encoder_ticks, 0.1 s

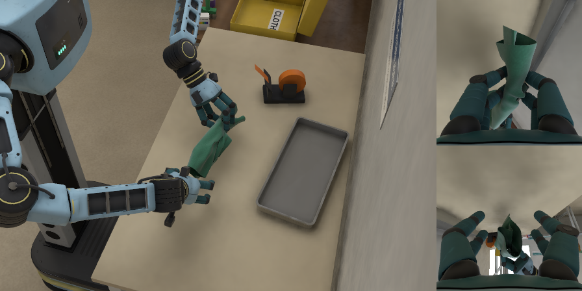R joints 64 57 -88 93 -63 50 21, 468 -150 68, 1 67 -74, -100 7 5, 78, tips 19 -47 131, 19 48 131, -19 47 131, -19 -47 131. L joints 71 40 -101 116 -157 57 99, 501 41 99, 63 -29 -72, 77 10 63, 0, tips 19 13 131, 19 -3 131, -19 -5 130, -19 12 131. Torso joints 809. Base. Camera 750 -859 1145, -18 61 -77, 96 28 0
2771,2700,1043,3107,1335,2614,2281,78,19,-47,131,19,48,131,-19,47,131,-19,-47,131,2860,2504,900,3372,258,2692,3169,0,19,13,131,19,-3,131,-19,-5,130,-19,12,131,809,0,0,2048

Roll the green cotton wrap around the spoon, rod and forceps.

2888,2664,975,3177,1158,2667,2541,70,19,-43,131,19,42,131,-19,42,131,-19,-42,131,2860,2505,901,3373,259,2691,3169,0,19,0,125,19,16,120,-19,13,120,-19,-7,122,809,0,0,2048
